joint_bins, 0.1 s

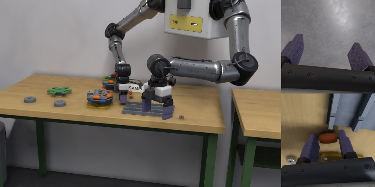R joints 14 61 -73 117 32 -64 98, 234 -303 26, 0 0 -100, 55 83 0, 43. L joints 44 37 -46 86 54 -98 32, 563 289 210, 0 0 -100, 0 100 0, 94. Torso joints 530. Base. Camera 1379 1083 645, -65 -70 -31, -74 67 2

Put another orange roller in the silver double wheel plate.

128 128 128 128 127 128 129 116 128 128 128 128 128 128 128 255 128 128 128 128
